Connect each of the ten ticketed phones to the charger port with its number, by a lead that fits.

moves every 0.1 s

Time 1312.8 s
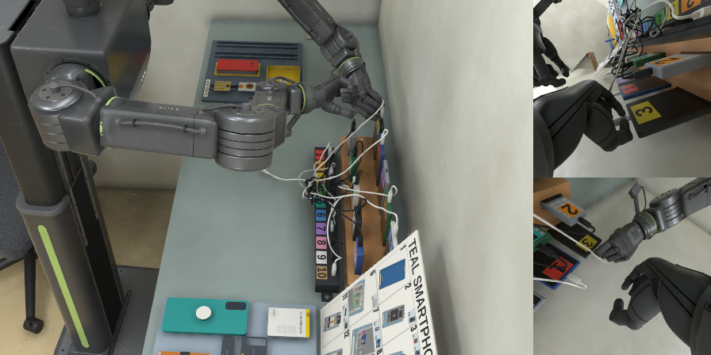C544 R552710519593522472529502596009t514524590i515555591m505536563r492534556l482533550e493664443 L569733540579549463538508592002t513472591i515453593m505463553r492464548l481465543e490672609

hold
hold
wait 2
L499498499
L499497499
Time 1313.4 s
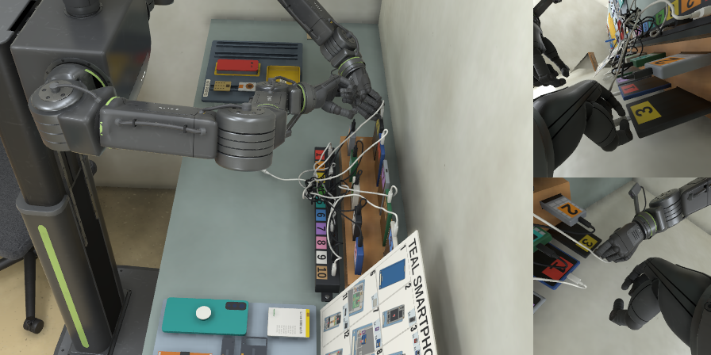C544 R552710519593522472529502596009t514524590i515555591m505536563r492534556l482533550e493664443 L569732540579549463538508592002t513472591i515453593m505463553r492464548l481465543e490672609

L499496499
L499495499
hold
hold
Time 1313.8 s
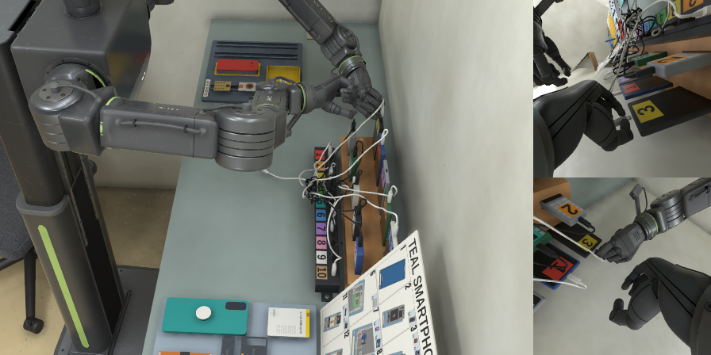C544 R552710519593522472529502596009t514524590i515555591m505536563r492534556l482533550e493664443 L570732540579549463537508592002t514472591i515453593m505463553r492464548l481465543e490671609

L498499499
L498500499
hold
hold
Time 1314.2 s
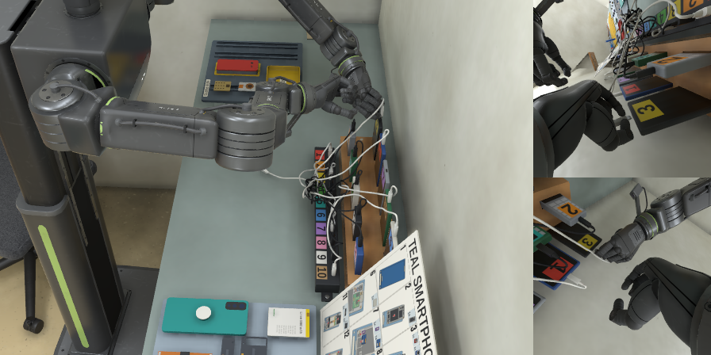C544 R552710519593522472529502596009t514524590i515555591m505536563r492534556l482533550e493664443 L569732540579549463537508592002t514472591i515453593m505463553r492464548l481465543e490671609

hold
R502498489500499499500 L498495499
R506497478500497497500 L498491499
R510502466500496495500 L497484498
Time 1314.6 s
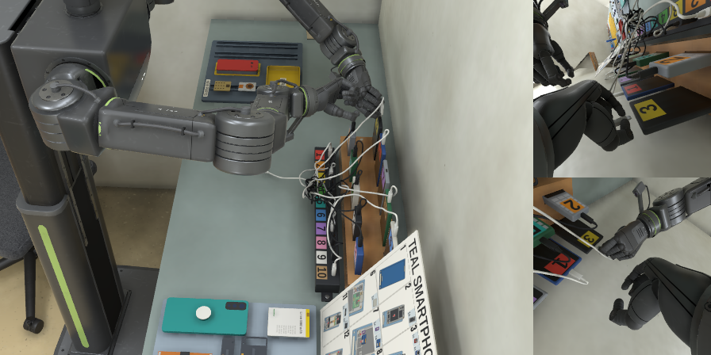C544 R554710516594521473527501596009t514524590i515555591m505536563r492534556l482533550e493664441 L569730540579549463537508592002t514472591i515453593m505463553r492464548l481465543e490671610

R512509459500495494500e490509467 L494479497500499499500
R511516461499496494500e490513471 L483476494501496498500
R508519468499497495500e492514478 L470476492501491496500e490493513
R504514480499498497500 L454480488502486495500
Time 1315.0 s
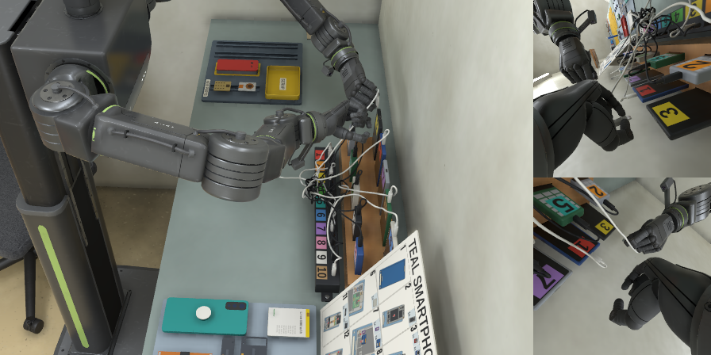C544 R558714504596515477523500597009t514524590i515555591m505536563r492534556l482533550e489667431 L564723538583546468532507594002t514472591i515453593m505463553r492464548l481465543e487667614

L441484486503483495500e458546536
R500502497 L434490487505482498500t501493497e457556531
L434491488505483502500t501491496i502508495e468543518
L442495487505486509500t501490496i502509495r500499499
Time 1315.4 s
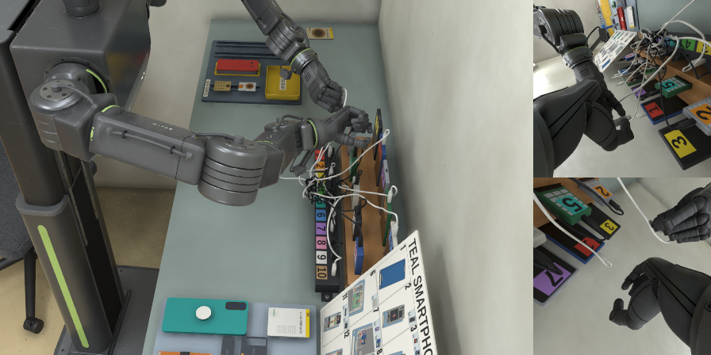C544 R558716503597514478522501597009t514524590i515555591m505536563r492534556l482533550e489669429 L543720534587548488513502599001t515472591i516453593m505463553r492464548l481465543e474680624

L448502484504491516500t501489495i502510494m500499499l500499499
L456508484504495521500i501511493
L463512486504498524500t501488494i501512492
L469513488503500525500
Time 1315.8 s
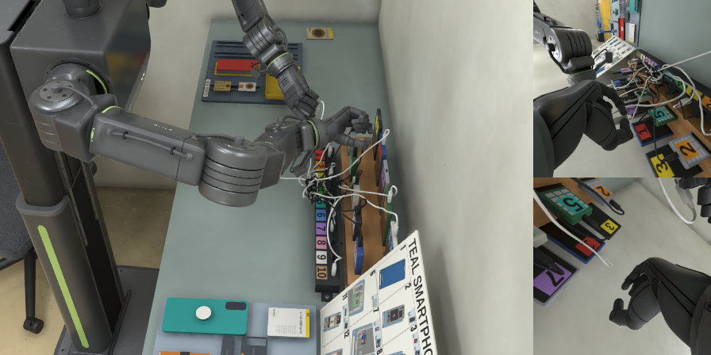C544 R558716503596514478522501597009t514524590i515555591m505536563r492534556l482533550e489669429 L529723529574567495507500600001t514471591i517453593m505462552r492463547l481465543e474681624

L472513488503501525500
L474513488502502525500
L475514488502502525500
L476514489502501525500
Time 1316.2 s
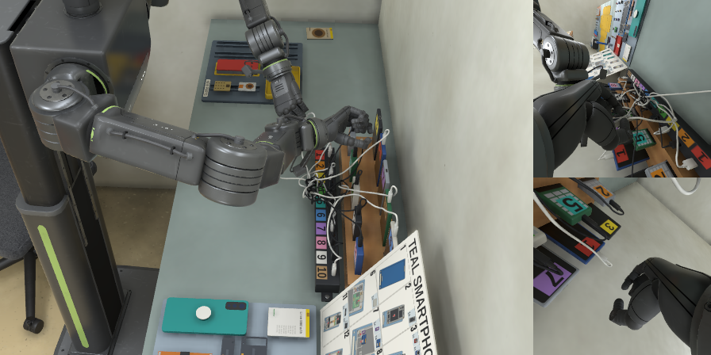C544 R558716503596514478522501597009t514524590i515555591m505536563r492534556l482533550e489669429 L520729526553585496509499600001t514471591i515453593m505462552r492463547l481465543e479679621

L475514488502501525500t502490495i503511493
L476514488502501525500i503512492
L475514488503501525500t501493496i502509494
L476514488503501525500t501495498i502507496
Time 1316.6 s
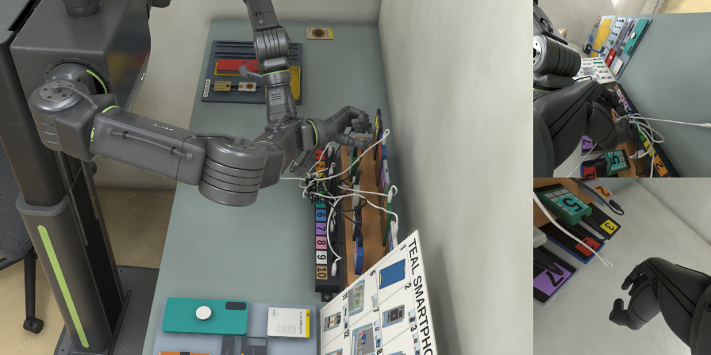C544 R558716503596514478522501597009t514524590i515555591m505536563r492534556l482533550e489669429 L512734522527596498510500600001t514471591i515453593m505462552r492463547l481465543e483679617

L475515489503501525500
L476515489502501525500m500500501
L475516489502501525500l501501501
L475517488502501525500
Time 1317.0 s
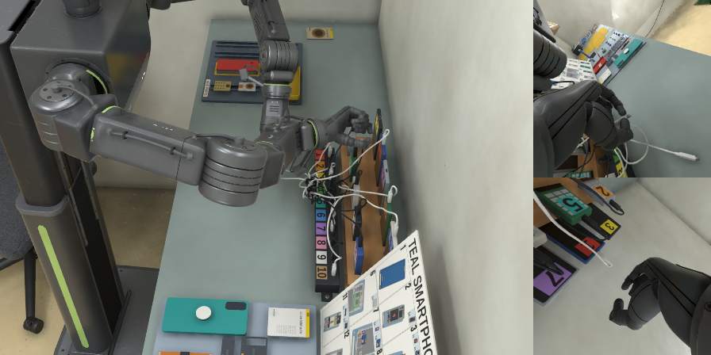C544 R558716503596514478522501597009t514524590i515555591m505536563r492534556l482533550e489669429 L504738519502600500511500599001t515471591i516453593m505462553r492463547l481465543e487681612

L474520488503501525500
L473525487503500524500e510518479
L471531487503500524500t500496498i500503498e508522478
L469542488503500521500t500495498i500504498e504528478
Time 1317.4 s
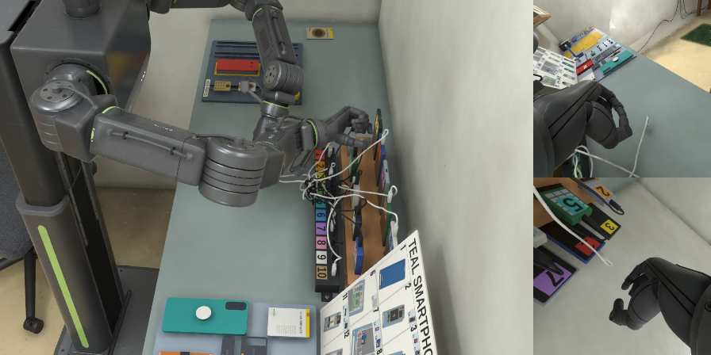C544 R558716503596514478522501597009t514524590i515555591m505536563r492534556l482533550e489669429 L494748515471596503511500599000t515467589i517458590m505462553r492463547l482466543e490687605

L468550489502500517500t500494497i500505497l500499500e500533479
L471554491501500511500t501493497i501506497m500500499
L476551493t501492496i501507496
L482542496t502491495i502508495
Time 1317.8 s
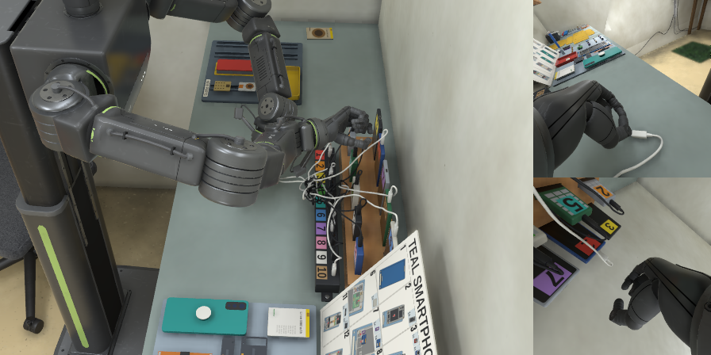C544 R558716503596514478522501597009t514524590i515555591m505536563r492534556l482533550e489669429 L485765512459591505511500599000t515467590i517458590m505462553r492463547l482465543e490697599

L488527498t501493497i501506497m500500499r499500499l500500499
Lt500498500i499501500m500500499
Lt500499500i500501500m500501501r500501501l500501500
Lt500499499m500501503r500501502l501501502
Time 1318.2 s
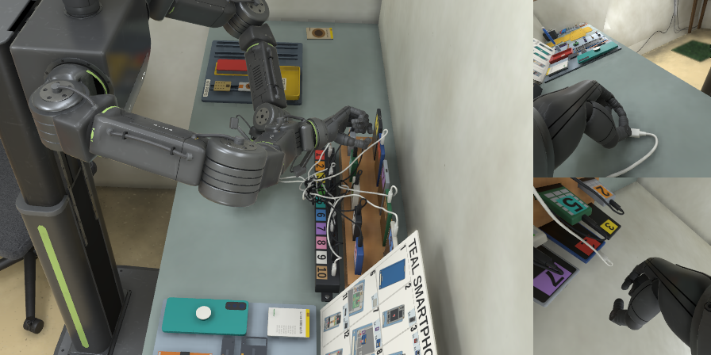C544 R558716503596514478522500597009t514524590i515555591m505536563r492534556l482533550e489669429 L483770511459591504511500599000t514467590i516458591m505462552r491464547l481465543e488701598

Lm500500502l500500501
L499499500500501499500i500501499m500500502l500500501
L499499501499504499500t500499500i500499500m500500502r500500502l500500501
L499500502499507497500t500503500i499494500m500500505r500501506l501502505
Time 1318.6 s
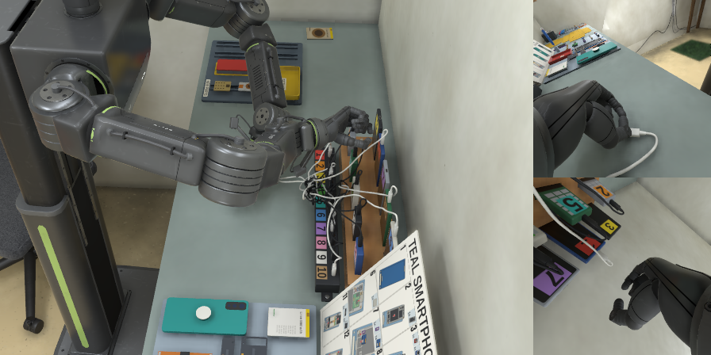C544 R558716503596514478522501597009t514524590i515555591m505536563r492534556l482533550e489669429 L483770512460592505514501599000t514467590i516457591m505463555r491465549l481466544e488701598

L499500502498510496500t500501500i499495500m500500504r500501504l501501503
L499500503498514494500t500505500i499493500
L498500504498517493500t500501500i499497500m500500502r500500502l500500501
L498500504497519492500t500506500i499494500m500500502
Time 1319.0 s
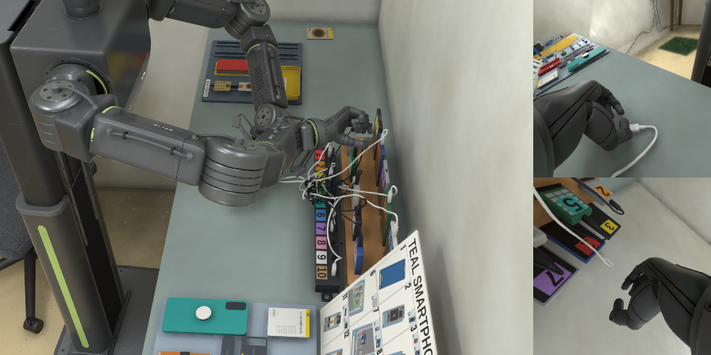C544 R558716503596514478522501597009t514524590i515555591m505536563r492534556l482533550e489669429 L483770513467594509529501596001t514471590i515450591m505463559r492466553l482467548e489701597

L498500505497520492500t500502500i499498500
L498501505497520492500t500506500i499495500m500500502r500500501l500500501
L499502505498519493500t500502500i500498500l500500501
L499503504498516494500t500504500i499496500
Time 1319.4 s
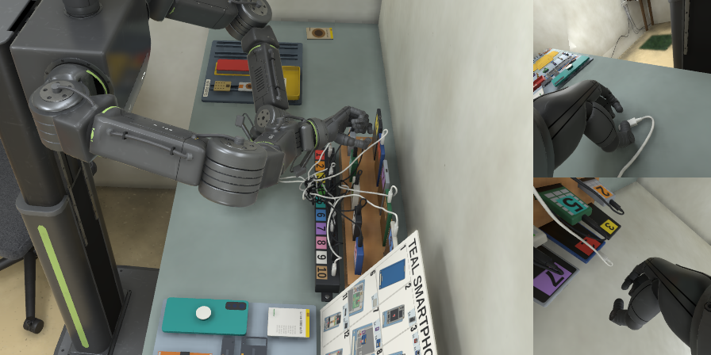C544 R558716503596514478522501597009t514524590i515555591m505536563r492534556l482533550e489669429 L483771515478597511549501587008t514475590i515446591m505463561r492466555l482467549e490701595

L499503503498513495500m500500501r500501501l501500501
L499506502499509496500i500498500
L498508502
L498510501
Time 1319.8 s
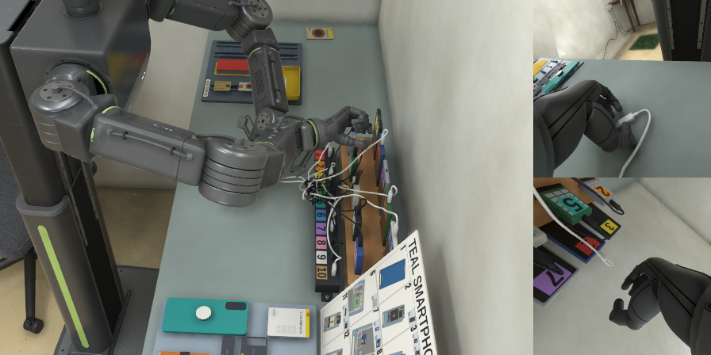C544 R558716503596514478522500597009t514524590i515555591m505536563r492534556l482533550e489669429 L483773515483598512558500582011t514477590i514443592m505463562r492466556l482467550e490701594

L499509500i500501500e501502496
L499507500
hold
hold
